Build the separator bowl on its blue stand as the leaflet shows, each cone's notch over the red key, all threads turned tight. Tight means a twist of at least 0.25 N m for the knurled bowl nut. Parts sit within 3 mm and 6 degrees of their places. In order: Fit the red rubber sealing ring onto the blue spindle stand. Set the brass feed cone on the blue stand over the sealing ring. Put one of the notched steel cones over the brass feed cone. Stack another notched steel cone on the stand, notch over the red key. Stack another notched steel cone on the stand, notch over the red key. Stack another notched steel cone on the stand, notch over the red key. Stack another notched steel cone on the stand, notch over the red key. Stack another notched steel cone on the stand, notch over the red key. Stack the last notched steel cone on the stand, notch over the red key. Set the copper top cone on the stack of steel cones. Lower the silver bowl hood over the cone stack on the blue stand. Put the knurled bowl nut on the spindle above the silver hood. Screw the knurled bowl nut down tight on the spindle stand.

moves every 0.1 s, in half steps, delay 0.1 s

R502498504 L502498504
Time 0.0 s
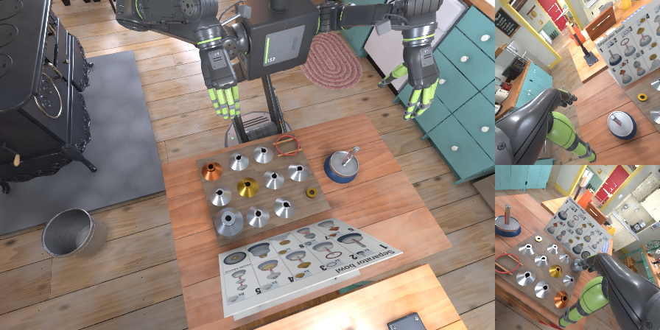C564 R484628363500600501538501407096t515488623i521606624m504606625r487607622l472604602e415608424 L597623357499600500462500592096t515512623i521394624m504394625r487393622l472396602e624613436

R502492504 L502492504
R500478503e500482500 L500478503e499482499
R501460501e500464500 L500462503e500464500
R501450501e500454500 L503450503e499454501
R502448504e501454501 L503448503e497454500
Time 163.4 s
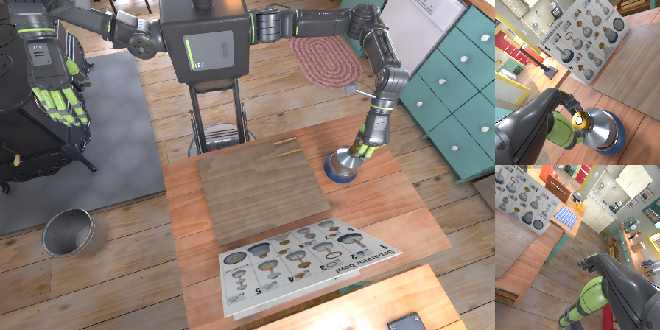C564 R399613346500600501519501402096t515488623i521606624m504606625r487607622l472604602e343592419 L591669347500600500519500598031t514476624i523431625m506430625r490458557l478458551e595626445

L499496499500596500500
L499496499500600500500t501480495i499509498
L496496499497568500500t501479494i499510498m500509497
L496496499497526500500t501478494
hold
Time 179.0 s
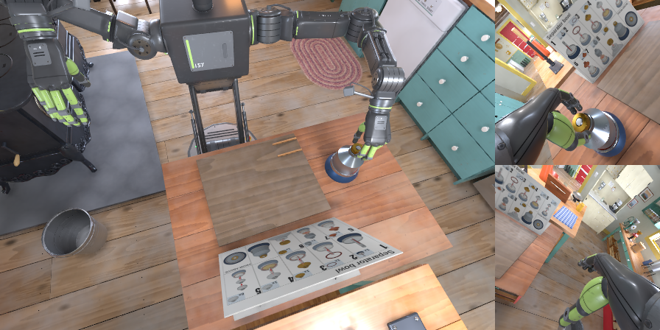C564 R399613346500600501519501402096t515488623i521606624m504606625r487607622l472604602e343592419 L591670346500600500493500600043t518483624i524425625m507425625r491459561l479460554e595629446

Lt499499500r499500502l500500502
hold
Lr500500502l500500502
Lt500493500i500508500m500507500r500501503l500500502
L501498501t500497500i499502500m500501500r500501502
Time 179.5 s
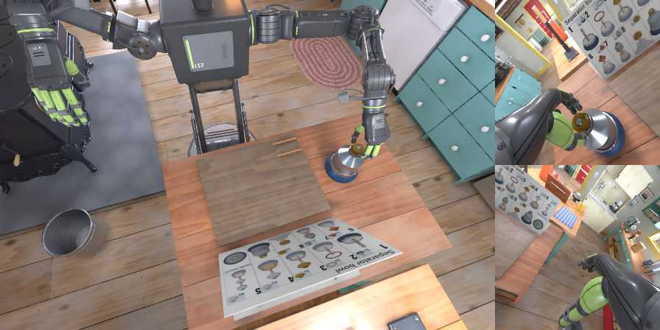C564 R399613346500600501519501402096t515488623i521606624m504606625r487607622l472604602e343592419 L591669347500600499472500596042t515482624i524425626m507425625r490459564l479461558e595628446

L504498501t500487498i499507499m499506499r500500499l500500499
L504498501t501478494i499509497m499508497r500500497l501500497
L501498501501502499500t502472491i499512496m499512496r500500497
Lr500500497l501499497
L503496500500506500500t501473491i498514496m500512496r500500497
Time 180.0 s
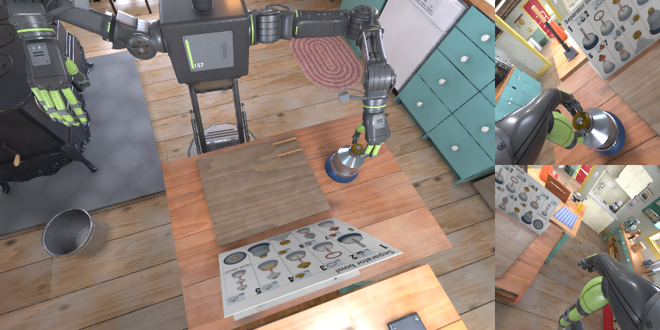C564 R398613346500600501519501402096t515488623i521606624m504606625r487607622l472604602e343592420 L592669347500600500473500596031t516476624i524430625m506431624r490460563l479461557e595628446

L503496500499518501500i498514497r500500497l500499498
L501496499497530500500r500500497l500500498
L501496499499538499500l500500498
L500496500500540500500t498473491m500510497r500499497l500499498
L499496499500540500500
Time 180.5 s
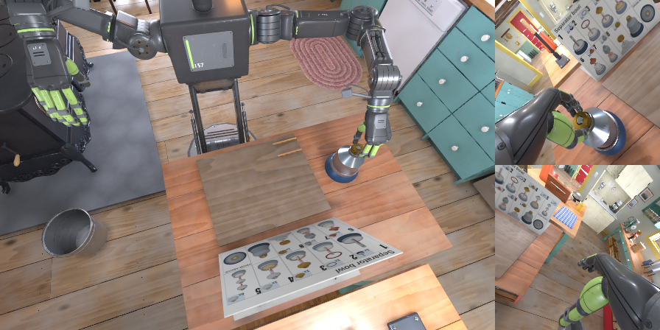C564 R398613346500600501519501402096t515488623i521606624m504606625r487607622l472604602e343592420 L592669347500600500493500600030t520476624i523430625m506432624r490460559l479460553e595628447

L499496499500540500500t494474491i499515496l500499499
L497496500499542499500
L496496499499542499500t492474491i499516496m501507497r500499499
L494496500500542500500
L494496500500542500500t488474491r500498499l500500499
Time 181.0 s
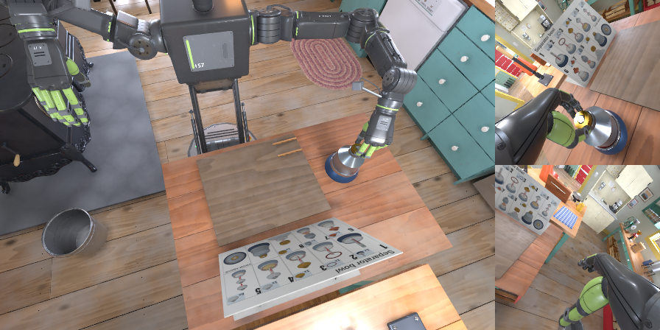C564 R399613346500600501519501402096t515488623i521606624m504606625r487607622l472604602e343592419 L593670347500600500529500596028t524475624i524430625m504434624r490459557l478458551e595629444

L493496502500544500500
L499496501500540500500t485474491
L503498500500524500500i498513496m501509497
hold
hold
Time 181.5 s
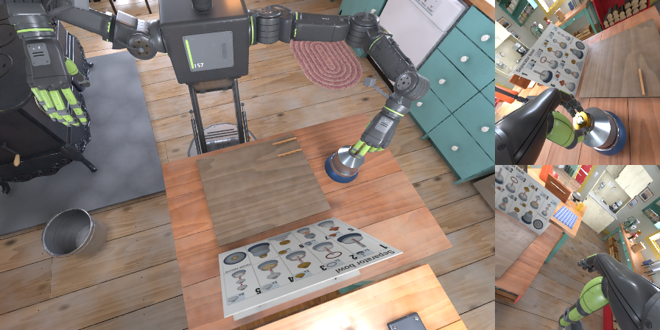C564 R398613346500600501519501402096t515488623i521606624m504606625r487607622l472604602e343592420 L592669347500600500558500582029t518475624i524431625m505432624r490457556l478458551e594629438

hold
L500498500500496500500t496482495i499510497m501507497
L500496500500490500500t498495499i500503499m500502499
L500496500501490499500t500501500i500499500m500499500
L500490500501492499500t500503500i499497500m500497500
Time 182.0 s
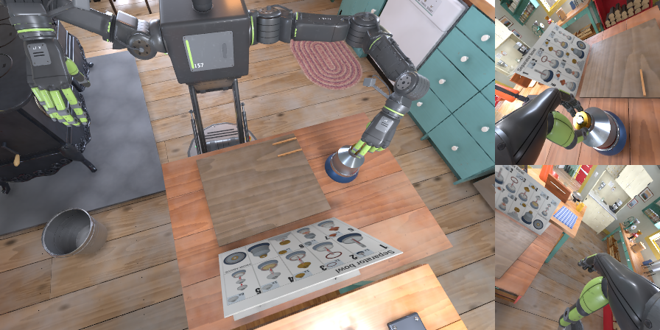C564 R398613346500600501519501402096t515488623i521606624m504606625r487607622l472604602e343592420 L592669347499600500555500584030t517476624i525430625m505432624r490457556l478458551e594629439

L500474500500494500500t500505500i499495500m500495500
L497454506500496500500t499515500i500484500m500485501r500501502l500501501e499484504
L488436519500490500500t498513500i500488500m501487501r500502506l501502505e501480520
L476424532500480500500t498508500r500501505l501501504
L465432549500468500500r500503504l501501506
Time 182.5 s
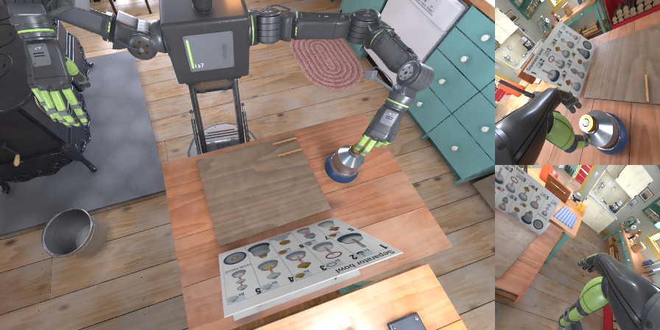C564 R399613346500600501519501402096t515488623i521606624m504606625r487607622l472604602e343592420 L591660348500600500549500587058t517489624i524416625m505418625r490458558l478460552e594626441

L457446561500460500500t499500500r500502504
L462464552500464500500l500501504
L474474536500476500500l500500502
L486488517501488501500r500499501
Li500501500r500499501
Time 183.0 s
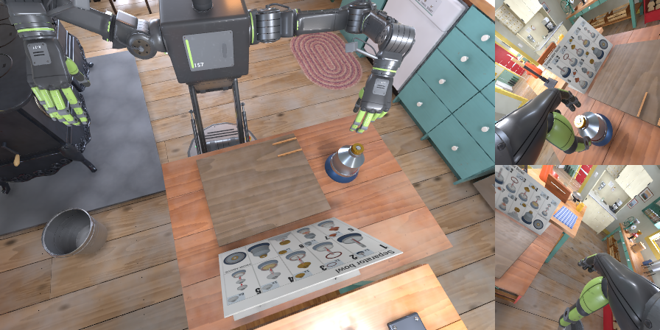C564 R398613346500600501519501402096t515488623i521606624m504606625r487607622l472604602e343592419 L582647360501600499521501598061t515491624i524415625m506416625r490461565l479461559e595628454

L499498499r500499501
hold
hold
hold
hold
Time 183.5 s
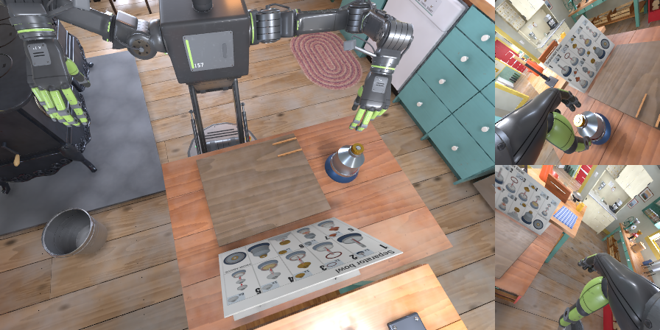C564 R398613346500600501519501402096t515488623i521606624m504606625r487607622l472604602e343592419 L582647361500600500519500598061t515491624i524416625m506416625r490460566l479461560e595628454

hold
hold
hold
hold
hold
